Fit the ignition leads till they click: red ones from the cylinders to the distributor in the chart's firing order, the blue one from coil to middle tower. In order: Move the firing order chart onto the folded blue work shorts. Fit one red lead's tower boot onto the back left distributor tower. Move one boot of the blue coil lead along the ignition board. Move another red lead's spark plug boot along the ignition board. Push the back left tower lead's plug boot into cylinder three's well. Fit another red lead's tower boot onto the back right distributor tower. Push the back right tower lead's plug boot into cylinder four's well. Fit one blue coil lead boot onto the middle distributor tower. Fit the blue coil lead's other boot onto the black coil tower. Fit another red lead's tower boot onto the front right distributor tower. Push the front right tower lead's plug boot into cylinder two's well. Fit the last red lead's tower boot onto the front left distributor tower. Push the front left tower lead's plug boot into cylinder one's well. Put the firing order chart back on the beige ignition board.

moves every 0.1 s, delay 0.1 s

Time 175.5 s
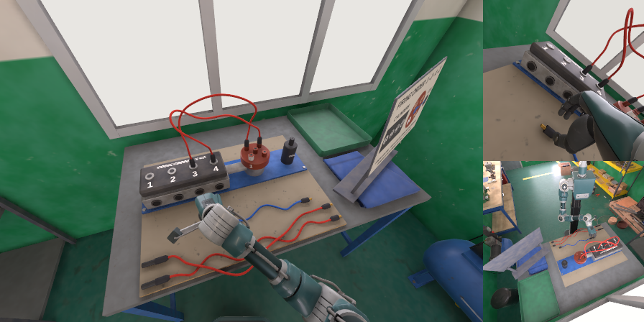C548 R469653323490599507464490593032t515523625i524570625m507570625r490540566l479539560e549638257

R500512500492507508500e507499502
R500508500494505505500e507498504
R500504500497502503500e505498504
R499501500e503499502
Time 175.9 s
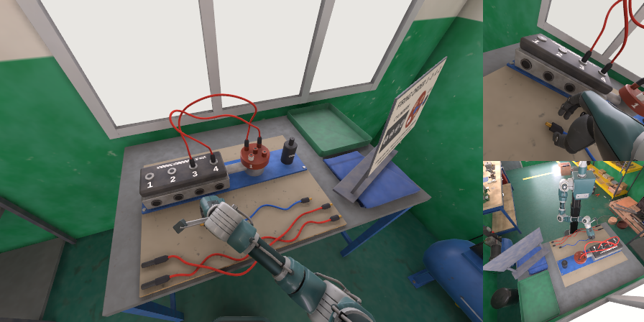C548 R469657323481598497473497596032t515523625i524570625m507570625r490540566l479539560e552637257

R499500499500500500500
hold
hold
R499506499
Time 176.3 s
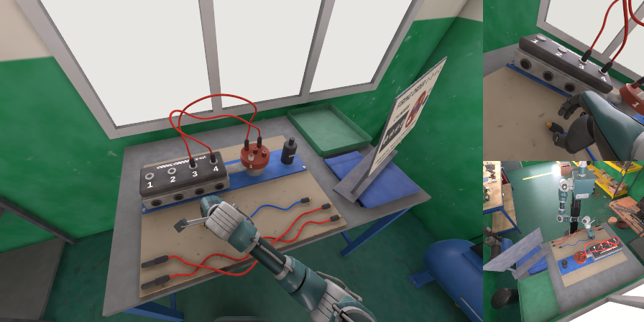C548 R469657323480598497473497596032t515523625i524570625m507570625r490540566l479539560e552637258

R499512499500499500500
R499514499
R499513500
R499512500
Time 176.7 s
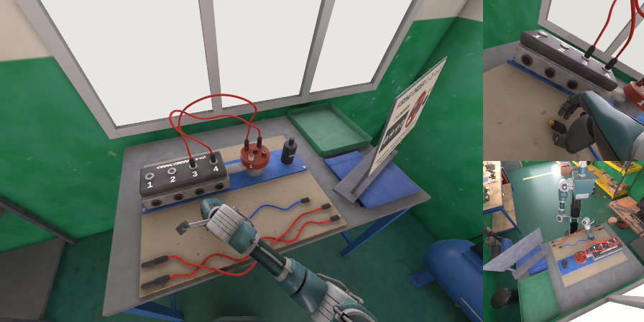C548 R469662323480598497472497596032t515523625i524570625m507570625r490540566l479539560e553637257

R499510499
R499506499
hold
hold
